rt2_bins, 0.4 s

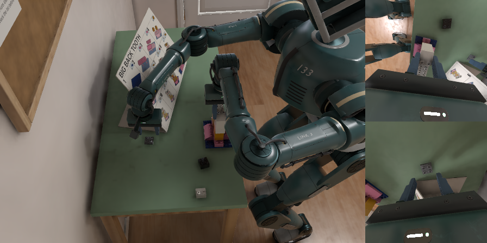R 569 -83 778, -6 -19 -98, 96 -27 0, 51. L 330 -7 880, 1 0 -100, 98 -19 1, 30. Base. Camera 590 683 1694, -12 -64 -76, -97 22 -3

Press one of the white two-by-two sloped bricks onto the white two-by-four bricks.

0 130 128 115 128 128 128 136 129 127 130 128 128 128 210 128 128 128
